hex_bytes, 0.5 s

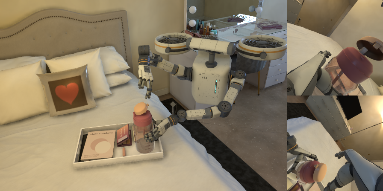R -45 603 1054, -34 93 -14, 36 0 -93, 96, tips 15 -12 123, 24 105 125, 6 106 125, -10 40 66, -22 39 60. L -47 841 1040, -95 22 23, 24 -1 97, 96, tips 15 36 106, 21 -130 107, 4 -130 108, -13 -131 104, -30 -124 85. Camera 1631, -4 51 86, 100 8 0

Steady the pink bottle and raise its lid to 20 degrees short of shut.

8007FF8008008008000008008008008008008008008008008008008008008008007E67FA44B800800800000800800800800800800800800800800800800800800800
